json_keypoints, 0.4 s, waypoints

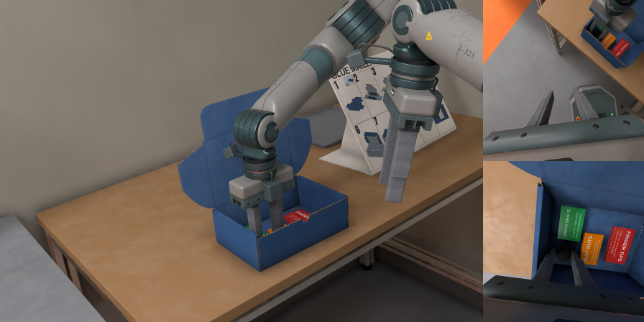R 614 110 804, -1 0 -100, -77 -64 1, 39. L 396 289 1013, 17 0 -98, 0 -100 0, 50. Base. Camera 532 1077 1402, 11 -92 -38, -99 -8 -10
{"right": {"points": [614.5, 110.5, 923.5, 636.3, 128.9, 803.4, 591.2, 91.6, 803.7]}, "left": {"points": [374.9, 288.6, 1131.5, 395.7, 254.0, 1013.3, 395.7, 323.7, 1013.4]}, "base": [0.0, 0.0, 0.000]}

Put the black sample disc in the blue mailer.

{"right": {"points": [614.8, 109.6, 919.4, 633.1, 124.6, 799.3, 595.7, 93.6, 799.5]}, "left": {"points": [374.9, 289.4, 1131.3, 395.7, 254.6, 1013.1, 395.7, 324.4, 1013.2]}, "base": [0.0, 0.2, 0.000]}
